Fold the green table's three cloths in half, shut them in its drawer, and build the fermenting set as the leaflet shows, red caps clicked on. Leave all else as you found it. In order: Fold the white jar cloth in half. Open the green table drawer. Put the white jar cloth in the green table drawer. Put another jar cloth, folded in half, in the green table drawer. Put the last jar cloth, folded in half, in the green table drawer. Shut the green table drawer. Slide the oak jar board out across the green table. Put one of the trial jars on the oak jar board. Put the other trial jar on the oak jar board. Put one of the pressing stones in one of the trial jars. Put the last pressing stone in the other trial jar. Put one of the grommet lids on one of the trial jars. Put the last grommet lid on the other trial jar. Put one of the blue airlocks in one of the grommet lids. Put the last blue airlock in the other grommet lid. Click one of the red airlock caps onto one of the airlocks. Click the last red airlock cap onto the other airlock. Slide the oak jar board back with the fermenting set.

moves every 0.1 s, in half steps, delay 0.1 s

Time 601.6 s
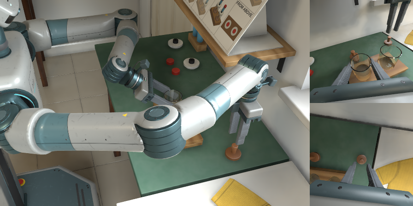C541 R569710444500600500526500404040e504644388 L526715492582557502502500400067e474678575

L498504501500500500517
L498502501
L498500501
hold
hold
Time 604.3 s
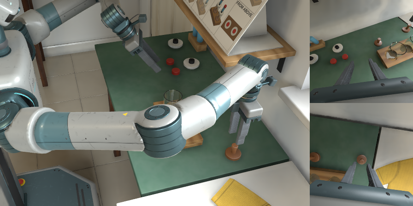C541 R569710444500600500526500404040e504644388 L508702537559580501502500400057e445658614

L514514619498496522500
L518516621499496520495
L518516621499496520500
L518518621499496520497
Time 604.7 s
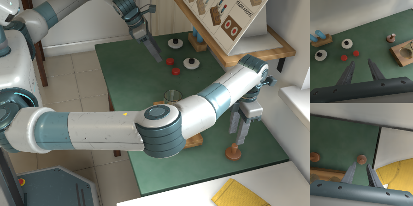C541 R569710444500600500526500404040e504644388 L511705556549587501504499400052e433660624

L519518619501496521500e463510523
L519518619501494521500e471504517
L519516619501494521500
L519514619499494520495
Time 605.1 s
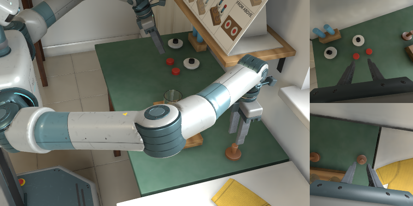C541 R569710444500600500526500404040e504644388 L514708575538592502506499400049e426662628

L519516619499496520500
L519516617499496518500
L523514601500498516500
L530512584501498513500
